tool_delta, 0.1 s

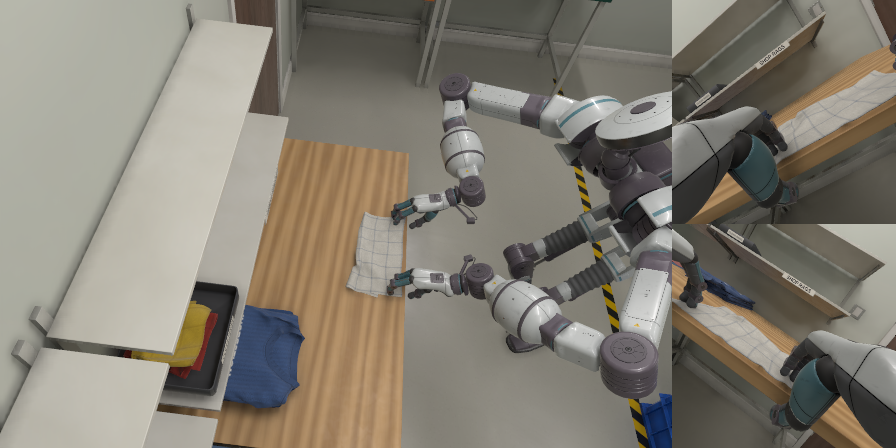R 339 1413 1037, -48 88 -4, -87 -48 -6, 53, tips 21 22 153, 29 96 155, 6 95 154. L 310 1415 764, -48 88 3, 88 48 -5, 58, tips 22 -20 153, 30 -97 154, 6 -100 154. Base. Camera 2194, 5 81 58, 100 -7 0

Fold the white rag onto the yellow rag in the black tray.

R501499501501500500492t500502500i500497500m500497500 L501501500499500500492t500498500i500502500m500503500 B500500500
